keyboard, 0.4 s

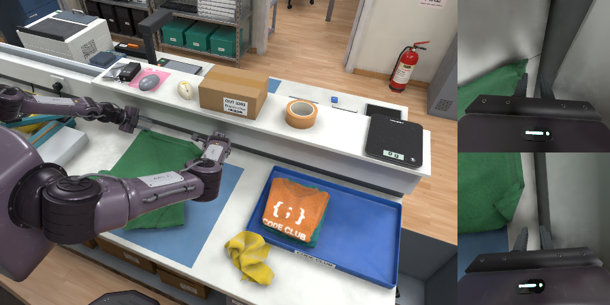R -73 930 952, -14 67 73, 29 -68 68, 24. L -376 930 1083, 63 67 39, 30 -68 67, 24. Base. Camera 975, -1 72 70, 100 1 0

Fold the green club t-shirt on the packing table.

R> a9 r25 s19 i1 z5 L> a8 r25 s20 i1 z5
